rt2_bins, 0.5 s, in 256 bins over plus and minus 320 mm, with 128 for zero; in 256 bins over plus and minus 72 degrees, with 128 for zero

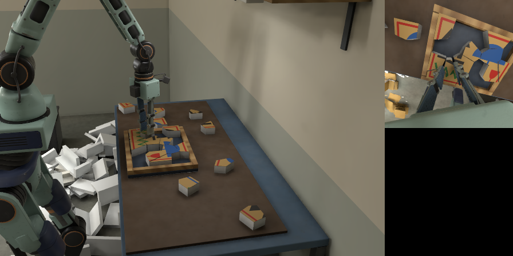R 410 75 87, 1 -2 -100, 53 -85 2, 30. Base. Camera 320 -1149 683, 18 88 -44, 98 -20 1

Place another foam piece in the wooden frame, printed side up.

0 128 128 124 128 128 128 165 128 128 128
